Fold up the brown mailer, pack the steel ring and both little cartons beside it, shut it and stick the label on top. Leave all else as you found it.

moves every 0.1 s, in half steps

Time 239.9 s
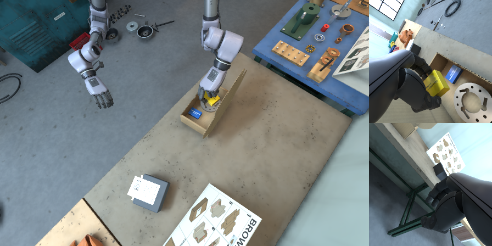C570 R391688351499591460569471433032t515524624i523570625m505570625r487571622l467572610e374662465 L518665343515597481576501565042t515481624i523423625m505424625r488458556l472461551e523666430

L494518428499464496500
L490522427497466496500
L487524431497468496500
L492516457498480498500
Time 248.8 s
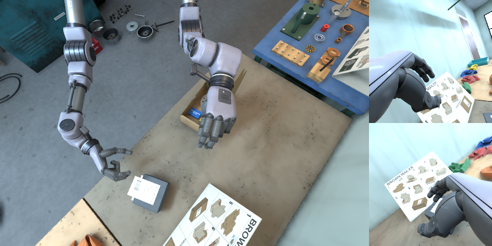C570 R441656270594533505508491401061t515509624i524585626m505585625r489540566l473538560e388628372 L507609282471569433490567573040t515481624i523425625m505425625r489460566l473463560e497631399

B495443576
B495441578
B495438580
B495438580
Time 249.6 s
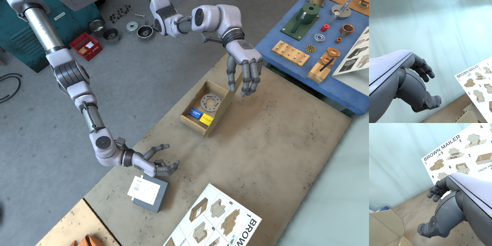C570 R480656278582533547552491415061t515509624i524585626m505585625r489540566l473538560e387628345 L534609319504568427458567561040t515481624i523425625m505425625r489460566l473463560e472631418

B495451565
B496456557
B496462549
B496469540
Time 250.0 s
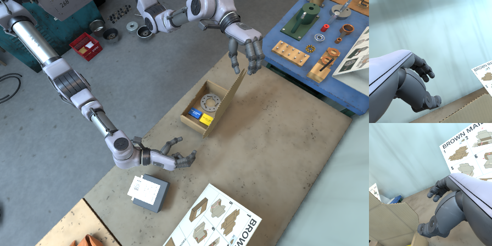C570 R494656286572533561567491426061t515509624i524585626m505585625r489540566l473538560e390628335 L540609336517568429448567552040t515481624i523425625m505425625r489460566l473463560e461631422

B497476532
B498483523
B499491512
hold
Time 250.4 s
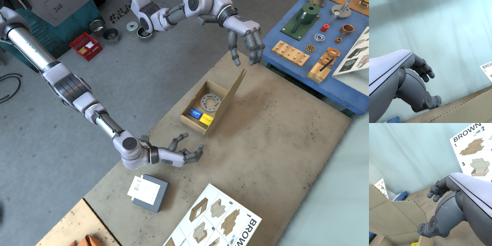C570 R499656290568533566572491431061t515509624i524585626m505585625r489540566l473538560e392628331 L541609343522569431444567549040t515481624i523425625m505425625r489460566l473463560e456631423

hold
hold
hold
hold
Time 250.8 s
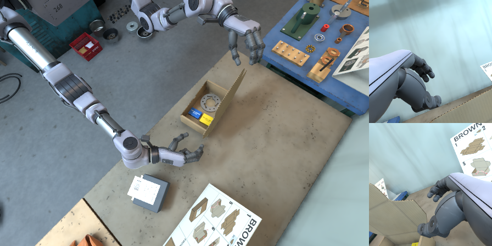C570 R499656290568533566572491431061t515509624i524585626m505585625r489540566l473538560e392628331 L541609343522569431444567549040t515481624i523425625m505425625r489460566l473463560e456631423

L498528498t500498500i500503500m500503500
L494554499t500496500i500505500m500505500
L492568499
L494564499500502502500t500497500i500505500m500505500
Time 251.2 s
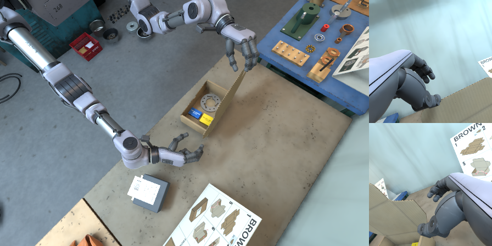C570 R499656290568533566572491431061t515509624i524585626m505585625r489540566l473538560e392628331 L540618343522569431444567549033t515478624i523429625m505430625r489460566l473463560e453635425

L498566498t500497500i500504500m500505500
L500558500500500500500t500497500i500504500m500505500
L500540500t500497500i500505500m500505500
Lt500497500i500504500m500505500
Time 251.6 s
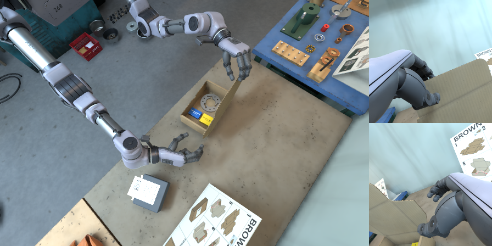C570 R499656290568533566572491431061t515509624i524585626m505585625r489540566l473538560e392628331 L540630342521569431444567549024t515475624i522434625m505435625r489460566l473463560e451639427

L502500498t500497500i500505500m500505500
Lt500497500i500505500m500505500
L502500498t500496500i500505500m500505500
Lt500496500i500505500m500505500
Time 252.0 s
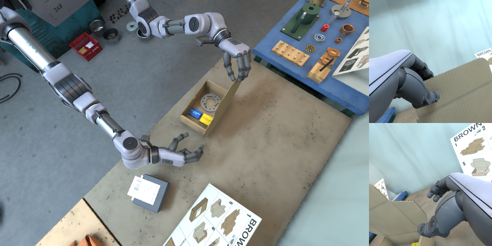C570 R499656290568533566572491431061t515509624i524585626m505585625r489540566l473538560e392628331 L540630342521569431444567549015t515471624i522440625m505442625r489460566l473463560e451639427

Lt500496500i499505500m500505500
L500500500498500498500t500496500i499506500m500505500
L491502507492500487500t500496500i500501500m500505500
L480508515485500478500t500493498i500505498m500503498l500500499
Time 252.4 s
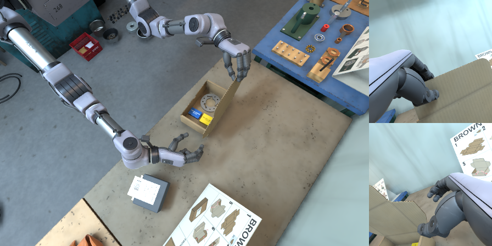C570 R499656290568533566572491431061t515509624i524585626m505585625r489540566l473538560e392628331 L540630342524566429447570548008t515468625i521443626m505448625r489460566l473463560e450641428

L474512518480500472500t502478492i499513495m500508495r500500498l500500498
L476514515480500472500t504467484i498521491m500513491r500500497l500500497
L480518515480502472500t504465482i498523489m500513491
L480522515480502472500t504465482i498523490m500514492r500500497l500500498
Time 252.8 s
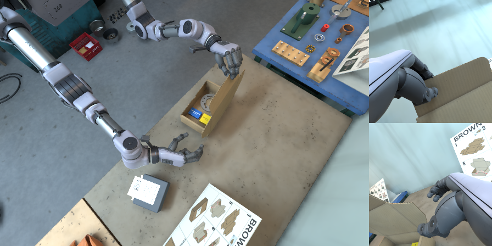C570 R499656290568533566572491431061t515509624i524585626m505585625r489540566l473538560e392628331 L535631346535550421463585537000t516463623i521446625m505452623r489460563l473462557e444649434

L483522512483500476500i498521490r500500497l500500498
L489520508488500483500m500514492l500500498
L491520505490500487500t504468483m500515490r500499497l500500498
L491522507490500487500
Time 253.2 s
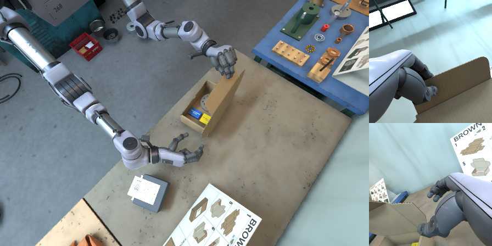C570 R499656290568533566572491431061t515509624i524585626m505585625r489540566l473538560e392628331 L533633347541537417474592528000t515461623i521446625m505451623r489459560l473462555e442653440

L491524507492502487500m500516490r500499497l500499498
L493526505494502489500
L493528505495500491500
L493528505493500491500t504470484r500499499l500499498
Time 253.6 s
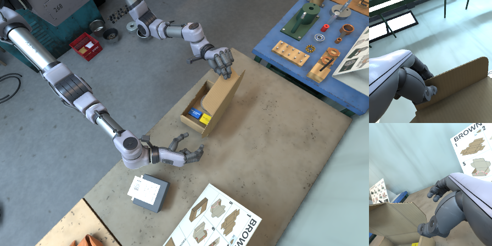C570 R499656290568533566572491431061t515509624i524585626m505585625r489540566l473538560e392628331 L531636348545527415484596522000t515461622i521447625m505451623r488458557l473462553e443655446

L494526503493502491500
L496526503493502491500
L496524503495500491500
L496524503495500491500i499517491l500499499
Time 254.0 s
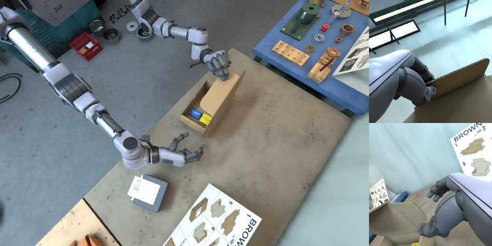C570 R499656290568533566572491431061t515509624i524585626m505585625r489540566l473538560e392628331 L530640349546519413491598517000t514461623i521449624m505451623r488457556l472461551e447655449

L498518502495500495500
Lt506468483i499516493
L502508502
hold
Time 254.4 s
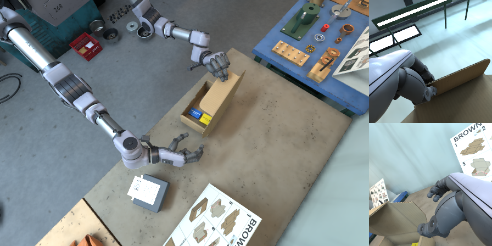C570 R499656290568533566572491431061t515509624i524585626m505585625r489540566l473538560e392628331 L530641349547515413494599514000t514462623i521450624m505451623r488457556l472460550e448654450

L500510500502500502500t504475489i499512494m500513492
L494518499504494503500t501491497i500504498m500505498
L487526496507490505500t500500499i500499500m500499500
L488530498507492509500t500500499
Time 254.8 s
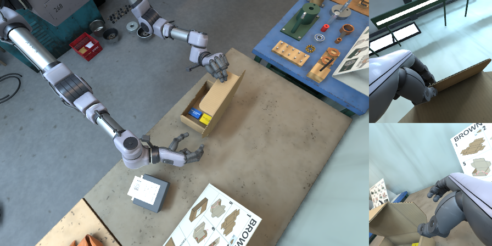C570 R499656290568533566572491431061t515509624i524585626m505585625r489540566l473538560e392628331 L529642349549517415492598516000t514463623i521450624m505450623r488457556l472460550e445655450

L494530497508498511500t501500499i500498500
L499532496508500511500t501500500m500502499
L503532494507500509500t501501500i500498500m500502498
L505534493508500511500t501505501i501492500m500498498r500501503l500501503
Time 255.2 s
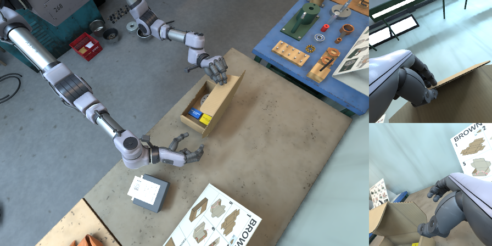C570 R499656290568533566572491431061t515509624i524585626m505585625r489540566l473538560e392628331 L529648349549525417486597520009t514467623i521446625m505440627r488457556l472460550e443656449

L507536493508500511500t502509500i501486500m500495497r500502506l500501504
L509536489510500513500t502511501i501486500m500495497r500502507l500501504
L511530488510500513500t501507500i501492500m500498497r500501505l500501505
L513528490508500511500t500501501i500498501r500501504l500501504
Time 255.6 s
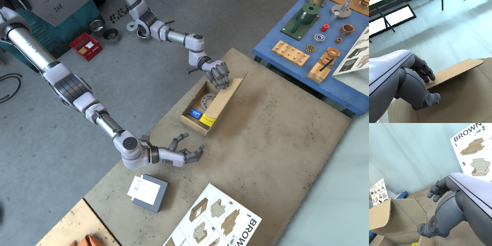C570 R499656290568533566572491431061t515509624i524585626m505585625r489540566l473538560e392628331 L530654347547533418478594525033t516477624i522431625m505427625r489460563l473461555e443656447

L513528490507500509500t499498500m500504498l500501504
Lm500506499r500500502
L504508497t500498500m500507500
Lm500507500
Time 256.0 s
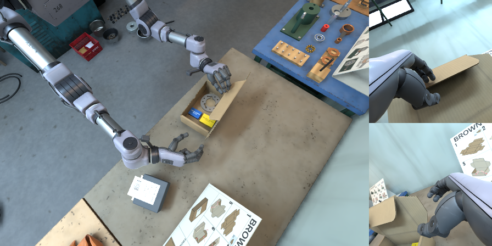C570 R499656290568533566572491431061t515509624i524585626m505585625r489540566l473538560e392628331 L532657346546537419475593528030t515475624i522432626m505429624r489460566l473462559e444654446

Lm500506500
L500502500500500502500m500505500
L498500500
L491490505495500495500m500504500
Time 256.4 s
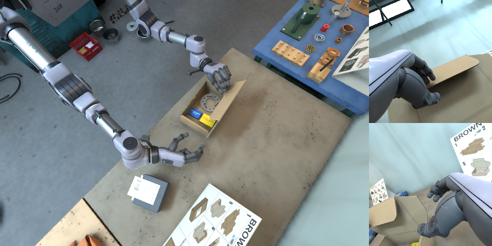C570 R499656290568533566572491431061t515509624i524585626m505585625r489540566l473538560e392628331 L532657346546537419475593528027t515475625i522432626m505432625r489460566l473462559e444655446

L485476510492500489500
L482468513490500485500
L483466510488500483500m500501500
L488466502490498485500m500499501
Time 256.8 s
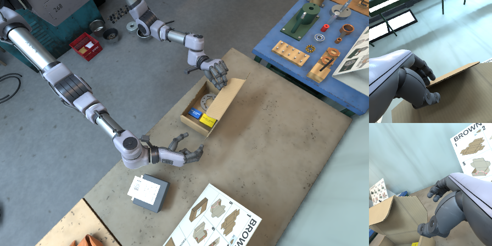C570 R499656290568533566572491431061t515509624i524585626m505585625r489540566l473538560e392628331 L529652349549528417483596523026t515475625i522432626m505435625r489460566l473462559e443657449

L495462493492494487500
L500464484495492491500m500498501
L503466479497490494500m500498500
L502480486
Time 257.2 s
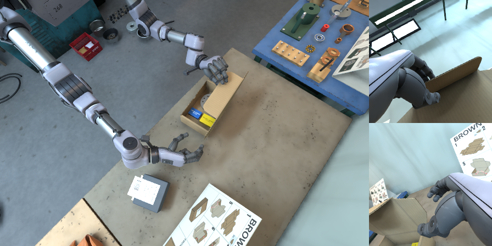C570 R499656290568533566572491431061t515509624i524585626m505585625r489540566l473538560e392628331 L528644347555520419490598517027t515475625i522432626m505433626r489460566l473462559e443656446

L499492494500498498500
Lm500499500
hold
Lt500498500i500503500m500502500
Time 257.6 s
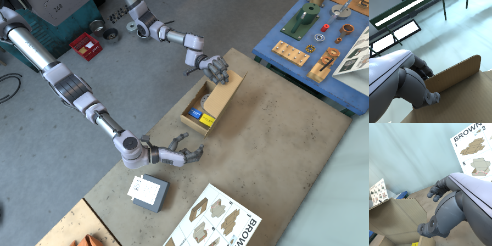C570 R499656290568533566572491431061t515509624i524585626m505585625r489540566l473538560e392628331 L528642345557519420491598517028t515475625i522432626m505432626r489460566l473462559e443655446

R503498504 Lt500494500i499506500m500506500
R505498509 Li499506500
R506500513 Lt500495500i500501500m500506500
R506500513 L500502502t500495500m500506500
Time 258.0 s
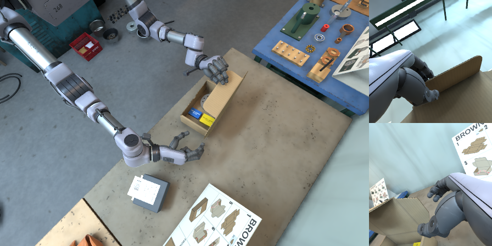C570 R500656291568533566572491431061t515509624i524585626m505585625r489540566l473538560e392630333 L528642345557519420491598517017t515469625i522436626m505438626r489460566l473462559e443655446

R508498513 Lt500495500m500506500
R508498513 Lt500495500m500500499
R506498513 Lt500495500
R506498511 Lt500495499
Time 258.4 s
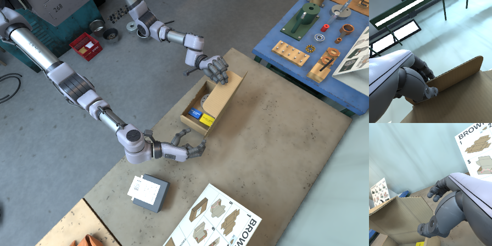C570 R501656294568533566572491431061t515509624i524585626m505585625r489540566l473538560e392632335 L528642345557519420491598517010t515462625i522435626m505439625r489460566l473462559e443655446

R506498511500502500500 L500500502t500495500
R508498511 Lt500496500i500500499
R508498513 Lt500498500i500502499
R508498513 Lt501492496i499508498m500506498r500500499l500500499
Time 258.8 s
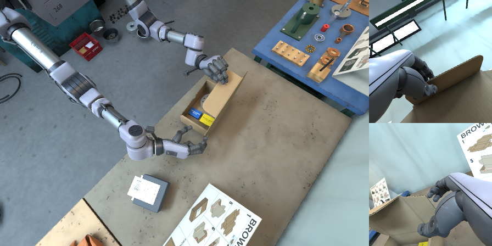C570 R503655297568533565571491430061t515509624i524585626m505585625r489540566l473538560e393634337 L529642346557519420491598517005t515458624i522436625m505438625r489460566l473462559e443655446

R506498511 Lt502479490i499514496m500512495r500500497l500500498
R505498509 Lt504469482i498519494m500518492l500500497
R503500506502500500500 L502500500t505469481i499518493m500517491r500500497
Lr500500497l500500498
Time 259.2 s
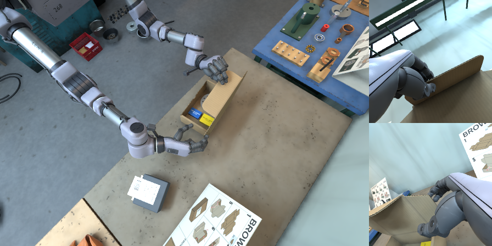C570 R504655299568533565571492430061t515509624i524585626m505585625r489540566l473538560e393635339 L529642346557519420491598517000t515453622i522441625m505442624r489460563l473462556e443655446

Ll500500498
Lr500500497l500500498
R500500502 L500502502l500500498
R497500504 L500504502r500499497l500499498
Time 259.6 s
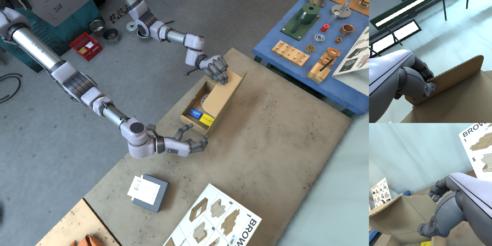C570 R504655299568532565571492430061t515509624i524585626m505585625r489540566l473538560e393635339 L529642345557519420491598517000t515453622i522441625m505442624r489460559l473462554e443655446

R489500512 L500508502500500502500
R481502525498502500500
R473504538500504500500i500499500 Lr500499498l500499498
R476504548i500498500
